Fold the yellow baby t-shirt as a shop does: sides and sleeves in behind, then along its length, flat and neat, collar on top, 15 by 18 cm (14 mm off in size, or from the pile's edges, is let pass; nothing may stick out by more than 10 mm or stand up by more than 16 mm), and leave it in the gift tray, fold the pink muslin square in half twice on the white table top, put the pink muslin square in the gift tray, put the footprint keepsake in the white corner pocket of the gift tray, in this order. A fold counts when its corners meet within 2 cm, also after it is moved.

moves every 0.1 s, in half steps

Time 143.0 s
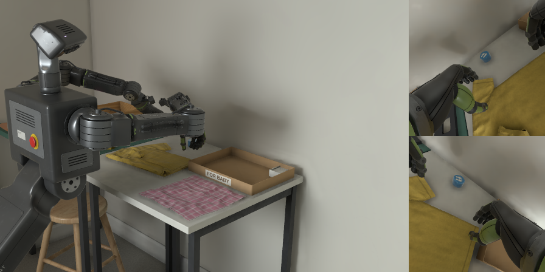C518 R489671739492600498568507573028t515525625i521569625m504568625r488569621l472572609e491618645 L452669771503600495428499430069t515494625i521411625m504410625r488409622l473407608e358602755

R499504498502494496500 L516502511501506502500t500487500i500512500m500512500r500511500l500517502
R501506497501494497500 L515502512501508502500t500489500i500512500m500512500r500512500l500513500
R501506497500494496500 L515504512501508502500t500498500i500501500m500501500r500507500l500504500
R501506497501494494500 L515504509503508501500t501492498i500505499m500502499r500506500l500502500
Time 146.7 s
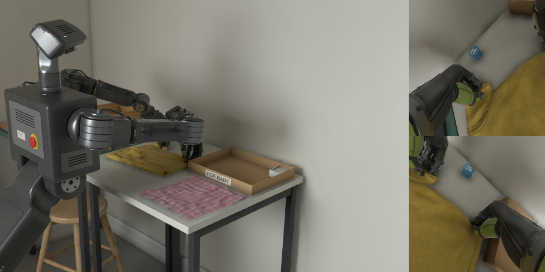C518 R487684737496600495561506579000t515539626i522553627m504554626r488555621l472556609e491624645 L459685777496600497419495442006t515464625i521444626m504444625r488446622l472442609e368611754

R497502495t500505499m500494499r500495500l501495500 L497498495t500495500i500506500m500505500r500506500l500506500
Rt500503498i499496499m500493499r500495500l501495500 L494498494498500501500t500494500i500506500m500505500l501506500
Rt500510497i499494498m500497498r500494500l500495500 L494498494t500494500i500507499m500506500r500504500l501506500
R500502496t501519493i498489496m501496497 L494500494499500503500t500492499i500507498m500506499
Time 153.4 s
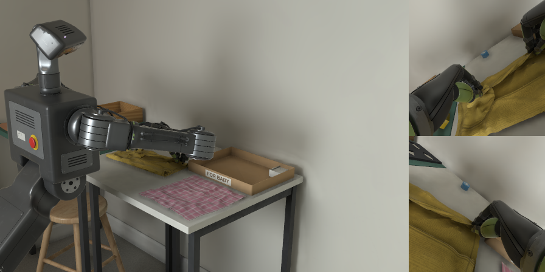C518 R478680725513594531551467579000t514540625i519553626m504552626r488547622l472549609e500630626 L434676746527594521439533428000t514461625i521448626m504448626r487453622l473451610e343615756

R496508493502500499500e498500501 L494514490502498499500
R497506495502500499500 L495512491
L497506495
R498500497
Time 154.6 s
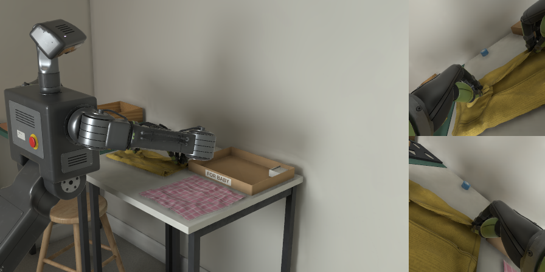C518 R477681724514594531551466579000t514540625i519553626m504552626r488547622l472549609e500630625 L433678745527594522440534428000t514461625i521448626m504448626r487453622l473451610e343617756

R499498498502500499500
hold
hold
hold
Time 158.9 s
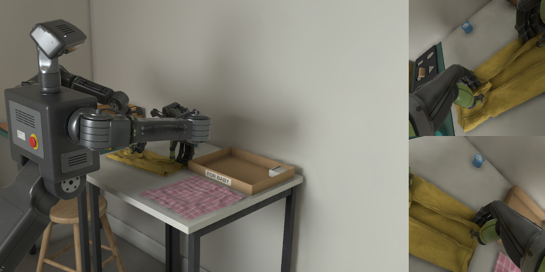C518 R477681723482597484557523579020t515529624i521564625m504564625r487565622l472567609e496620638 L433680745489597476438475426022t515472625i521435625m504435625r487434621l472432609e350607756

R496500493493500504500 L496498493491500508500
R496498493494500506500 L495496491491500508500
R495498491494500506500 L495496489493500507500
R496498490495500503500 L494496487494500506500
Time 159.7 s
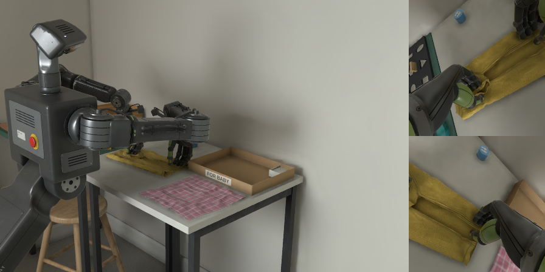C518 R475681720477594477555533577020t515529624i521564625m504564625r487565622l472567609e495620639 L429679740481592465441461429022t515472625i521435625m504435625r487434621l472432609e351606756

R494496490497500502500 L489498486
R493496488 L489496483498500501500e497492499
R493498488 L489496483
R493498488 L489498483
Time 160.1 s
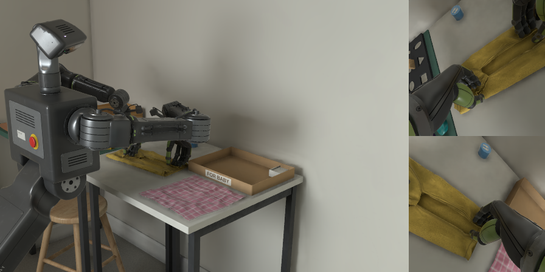C518 R473681718476594475555534576020t515529624i521564625m504564625r487565622l472567609e496620638 L427679737480591464441459430022t515472625i521435625m504435625r487434621l472432609e350605756

R493498488 L488498484
R493498488 L488498484
R494498490 L489496486
R494496490 L491496485
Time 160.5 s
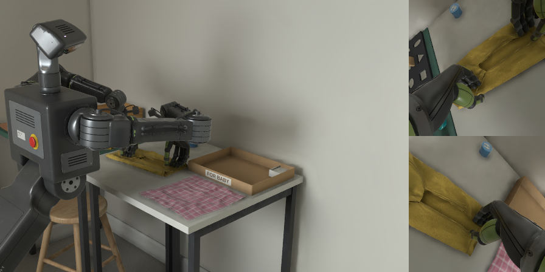C518 R472681716476594475555534576020t515529624i521564625m504564625r487565622l472567609e497620637 L425679734480591464441459430022t515472625i521435625m504435625r487434621l472432609e348605756

R494492490502500499500 L492492486502500499500
R495488491503500498500 L492490486503500498500
R495484491505500497500 L493486488505500497500
R496482493507500496500 L494486490507500496500
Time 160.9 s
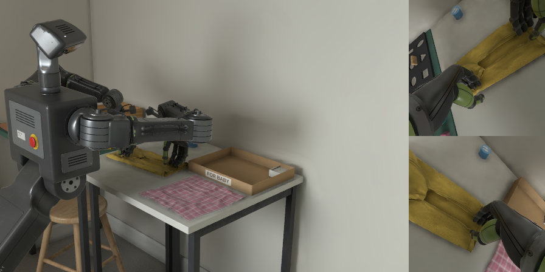C518 R470679714478595478556531577020t515529624i521564625m504564625r487565622l472567609e497620635 L423677732481593467441463429022t515472625i521435625m504435625r487434621l472432609e347605756

R500482496507500496500e504486495 L496484493507500493500
R501482497507500496500 L497482495507500493500
R498480497507500496500 L497478495507500493500
R498478497506500494500 L498478497507500493500
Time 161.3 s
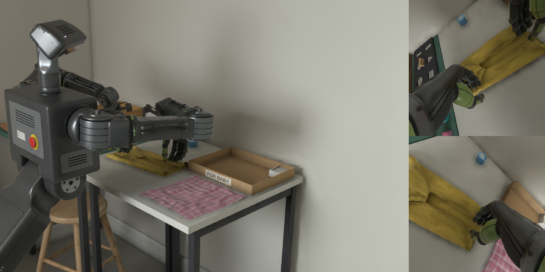C518 R470676714481597483556526578020t515529624i521564625m504564625r487565622l472567609e499617633 L423674731486595472439469427022t515472625i521435625m504435625r487434621l472432609e344604755

R501476497506500494500 L498478497507500493500
R502476499507500496500 L498476497509500495500
R502476499507500496500 L500474496509500495500
R502478499507500496500 L500476496507500493500e498488497
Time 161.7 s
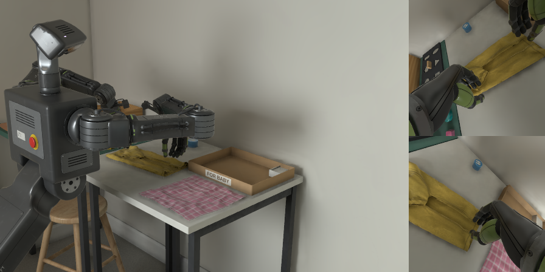C518 R471670715485598488557519580020t515529624i521564625m504564625r487565622l472567609e499615632 L423669731491597478438478425022t515472625i521435625m504435625r487434621l472432609e342602755

R499484498 L498484497e496488498
R499494498502500499500
hold
hold
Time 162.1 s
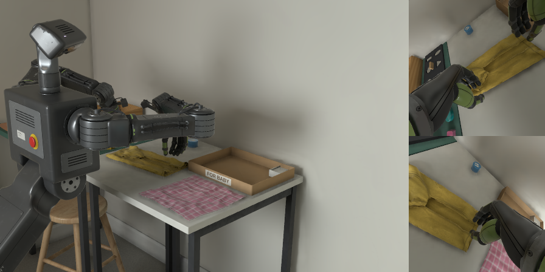C518 R471669715486598489558517580020t515529624i521564625m504564625r487565622l472567609e499614632 L422667731492598479437479425022t515472625i521435625m504435625r487434621l472432609e342601755

Lt499508500i500494500m500494500r500494500l500493500
Lt497518500m500495500l501492500
Lt496519501i500494500m500494500r500494500l501492500
Li500493500m500494500r500493500l500493500
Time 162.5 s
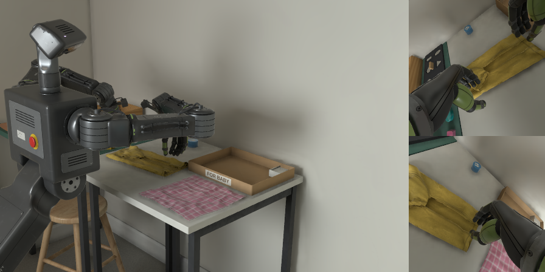C518 R471669715486598489558517580020t515529624i521564625m504564625r487565622l472567609e499614632 L422667731492597479437479425046t512489625i521428625m504429625r487427621l473424609e342601755

Lt498509500i500493500m500494500r500494500
Lt499509500m500495500
Lt499509499
Lt499509499
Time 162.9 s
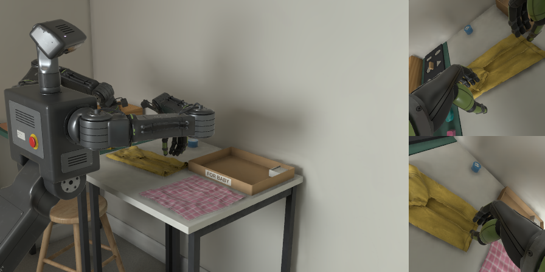C518 R471669715486598489558517580020t515529624i521564625m504564625r487565622l472567609e499614632 L422668731492597479437479425063t510500625i521422625m504423625r487422621l473420610e342601755

Lt499509498
Lt499507498
Lt499506498
Lt499503499
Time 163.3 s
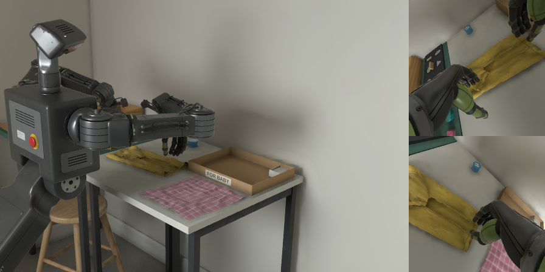C518 R471669715486598489558517580020t515529624i521564625m504564625r487565622l472567609e499614632 L422668731492597479437479425071t509509623i521422625m504422625r487422621l473420610e342601755

L500498500t500501500
R497496502503500498500 L503498508503502498500
R494498506505500497500 L504498518505502497500
R494500509507500496500 L507500526506504494500
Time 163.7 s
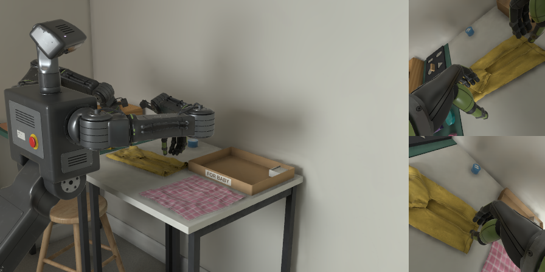C518 R470669716487599491558514580020t515529624i521564625m504564625r487565622l472567609e499614632 L423668734494598482436482425072t509509623i521422625m504422625r487422621l473420610e341601755

R493502511509500495500 L508502532507506493500t500501500
R491502512510502494500 L508504535509506492500
R491504512512502493500 L508504535509506492500
R493508511512502493500 L507506531511506491500
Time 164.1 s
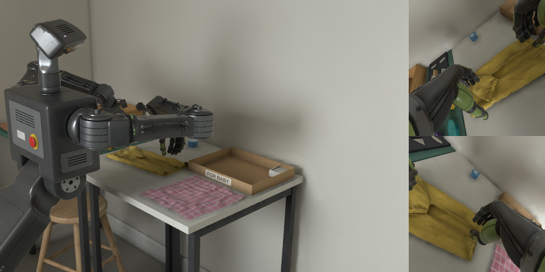C518 R469670720492600499559505581020t515529624i521564625m504564625r487565622l472567609e498616634 L425669742499599488432490428073t509510623i521422625m504422625r487422621l473420610e337603755

R492510510512502493500 L506510529511506491500
R493510507514500492500 L504512526510508489500
R494512506514500492500 L504514518511508488500
R497514502514502492500 L502516511511506491500
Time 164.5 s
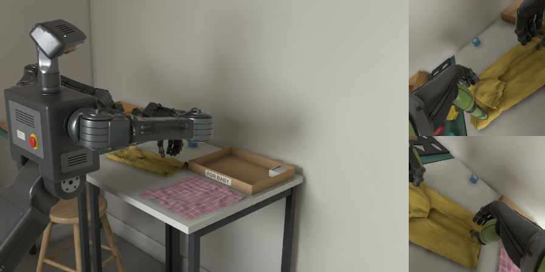C518 R467673722498600509559494580020t515529624i521564625m504564625r487565622l472567609e498619635 L427672748506600496427502431073t509510623i521422625m504422625r487422621l473420610e334606754

R497516499512502493500e498510501 L500518504509506492500
R499520498 L500522500
R499522498 L501526497
R501526497 L501528497e513508502
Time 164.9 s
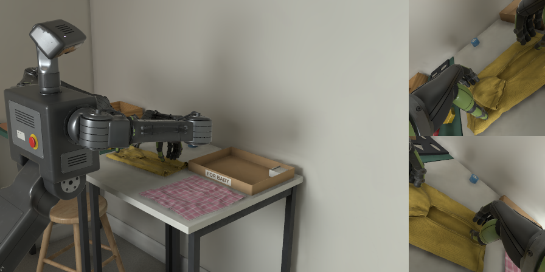C518 R467678722501599513559489580020t515529624i521564625m504564625r487565622l472567609e497621635 L427677749509600499426506433073t509510623i521422625m504422625r487422621l473420610e333610754

R501528497 L501530497
R501526497 L501526497
R501520497 L499522498
R499510498 L499510498
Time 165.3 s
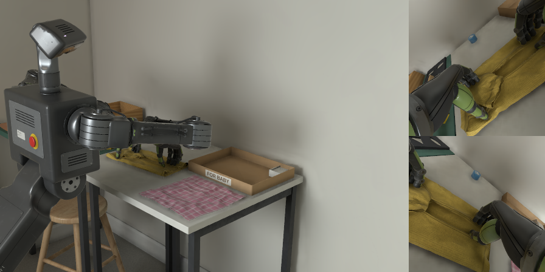C518 R467684722501599513559489580020t515529624i521564625m504564625r487565622l472567609e497625635 L427684749509600498426506433073t509510623i521422625m504423625r487422621l473420610e334612755

hold
Rr500497500l500497500
Rt500504499i500498499m500499499r500495500l500495500
Rt501509498i500496499m500497499
R501500497t501510498i500496499
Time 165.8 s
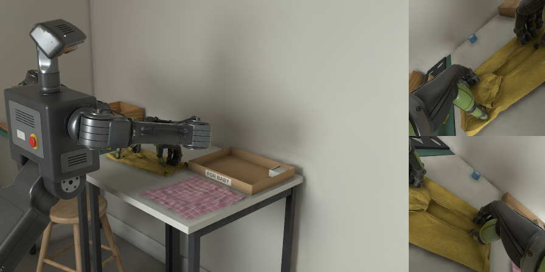C518 R467684722501599513559489580015t515533623i521562624m504563624r487561622l472562609e497625635 L427684749509600498426505433073t509510623i521422625m504423625r487422621l473420610e334612755

Rt501508498i500496499
R501500497t500503499i500498500m500499500r500499500l500499500
Rt499498500r500498500l500498500
Rt499490503i500505502m500503501r500505500l500505500
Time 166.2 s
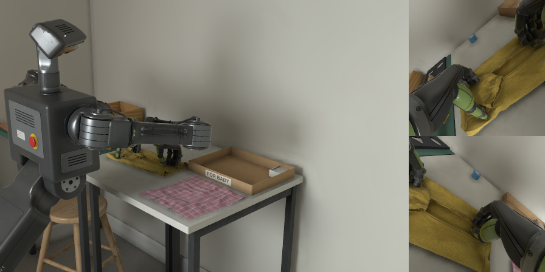C518 R467684722501599513559489580006t516540621i521559624m504562624r487559622l472561609e497625635 L427684749509600498426505433073t509510623i521422625m504422625r487422621l473420610e334612755

Rt499490503r500506500l500506500
Rm500504502r500506500
Ri500502500r500502500
Rt500496501m500503501
Rt500495501m500503501
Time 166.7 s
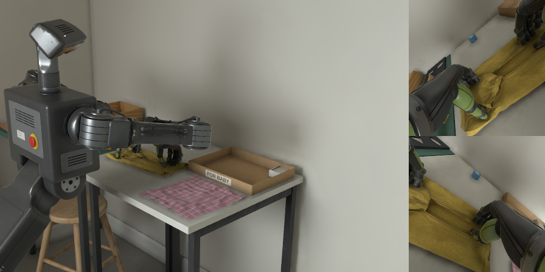C518 R467684722501599513559489580017t515532624i521564625m504564625r487565621l472567609e497625635 L427684749509600498426505433073t509510623i521422625m504422625r487422621l473420610e334612755

Li500491500m500491501r500491501l502499500
Rt500495501
Li500491500m500492501r500491500
Rt500495501 Li500494500m500493500r500492499l501499500
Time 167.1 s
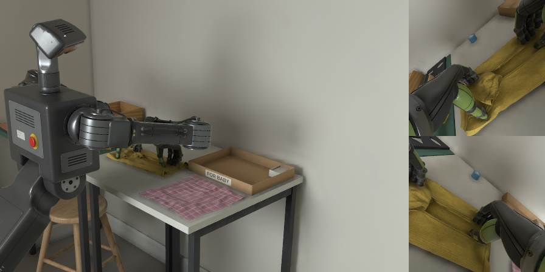C518 R467684722501599513559489580019t515531624i521564625m504565625r487565621l472567609e497625635 L427684749509600498426505433082t509510623i521413625m504414626r487412622l475419609e334612755

Lm500493499
Li500496500l500499500
Rt499495501 Ll500499500
hold
Rt499495501 Ll500499500
Rt500495500 Ll500499500
Ll500499500
Rm500501500 Ll500499500
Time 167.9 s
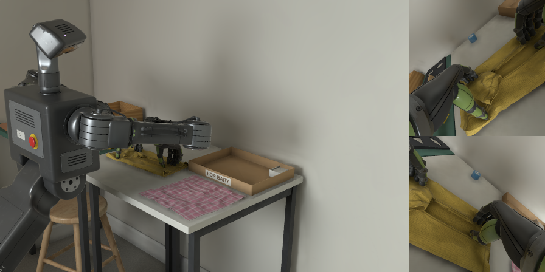C518 R467684722501599513559489580021t515529624i521564625m504565625r487565621l472567609e497625635 L427684749509600498426505433087t509510623i521408625m504408625r487407621l475416609e334612755

Ll499498500
hold
Ri500505500m500505500r501506500l501508500 Ll500498500
Ll500498500
Ri500505500m500505500r500506500l501508500 Ll500498500
Ri500506500m500506500r500506500l500507500 Ll499496499
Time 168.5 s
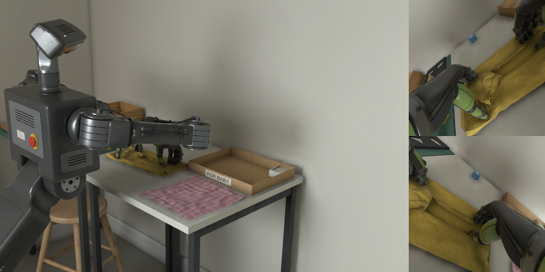C518 R467684722501599513559489580025t515528624i521568625m504569625r488570621l473574609e497625635 L427684749509600498426505433087t509510623i521408625m504408625r487407621l474412609e334612755

Ri500506500m500506500r500507500l500506500 Ll499495498
Ri500507500m500507500r500507500l499505500 Ll499495498
Ri500506500m500506500
Ll499496499
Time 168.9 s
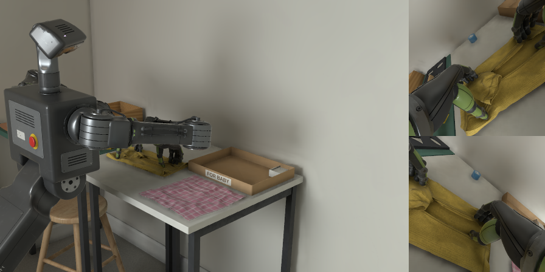C518 R467684722501599513559489580034t515528624i521577625m504577625r488579622l472581609e497625635 L427684749509600498426505433087t509510623i521408625m504408625r487407621l473409609e334612755

hold
hold
Li499499500m500492500r500495500l500494497
Li499503501m500491499l500493497
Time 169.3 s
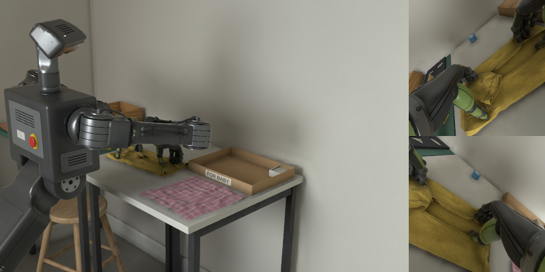C518 R467684722501599513559489580036t515528624i521579625m504579625r488579621l472582609e497625635 L427684749509600498426505433088t509510623i521408625m504406625r487406621l472405607e334612755

Li499503501m500491499r501495500l500492496
Li500502501m500494500r500496500l500495497
Li500499501l500496498
Lm500497501r500497500
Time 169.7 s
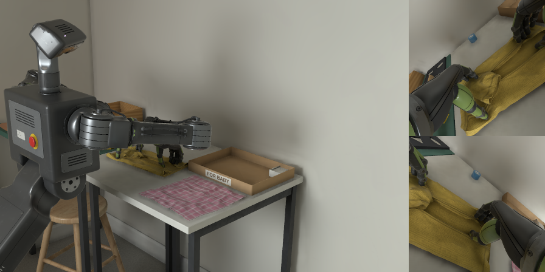C518 R467684722501599513559489580036t515528624i521579625m504579625r488579621l472582609e497625635 L427684749509600498426505433092t509510623i520409627m504396625r488400621l473399604e334612755

Li500497500r500497500
Li500495499m500498500
Lr500497500
Li500497500
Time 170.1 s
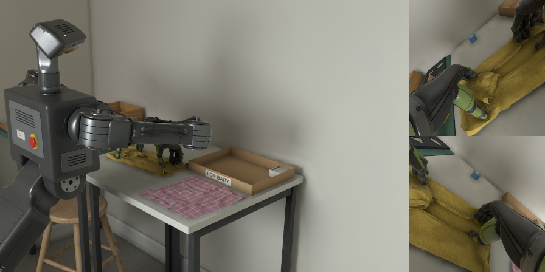C518 R467684722501599513559489580036t515528624i521579625m504579625r488579621l472582609e497625635 L427684749509600498426505433096t509510623i521405626m504394625r488397622l472396602e334612755

Lr500498500
Li500499500r500498500
Ri500508500m500508500r500508500l502499501 Li500497499r500498500
Li500496499
Rl502500500 Li500498500
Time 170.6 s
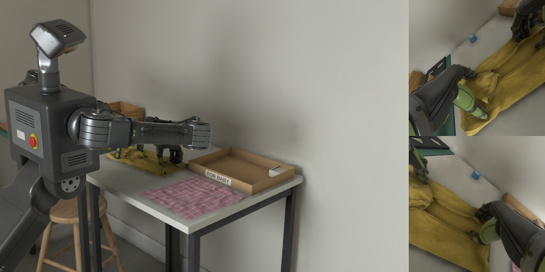C518 R467684722501599513559489580042t515528624i521585625m504584625r488585622l474581610e497625635 L427684749509600498426505433096t509510623i521401626m504393625r487394622l472396602e334612755

Rl500503500
Li500499500
Li500496499
Rl499503499 Li500495499
